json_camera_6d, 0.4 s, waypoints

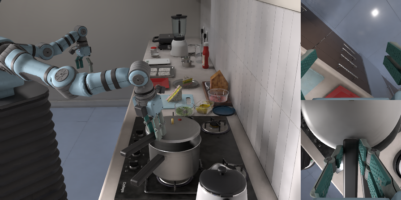R 18 105 1028, 22 80 57, 77 22 -60, 30. L -387 -178 1814, 4 93 38, -66 -26 70, 120. Camera 702, -4 -93 -38
{"right": {"position": [0.018, 0.105, 1.028], "rotation": [0.597, -0.566, 0.569, 0.773, 0.216, -0.597], "gripper": 0.030}, "left": {"position": [-0.387, -0.178, 1.814], "rotation": [-0.747, 0.280, -0.603, -0.663, -0.255, 0.704], "gripper": 0.120}}

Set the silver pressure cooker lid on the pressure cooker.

{"right": {"position": [0.015, 0.130, 1.022], "rotation": [0.607, -0.560, 0.564, 0.764, 0.215, -0.608], "gripper": 0.000}, "left": {"position": [-0.388, -0.178, 1.815], "rotation": [-0.747, 0.281, -0.602, -0.663, -0.255, 0.704], "gripper": 0.120}}
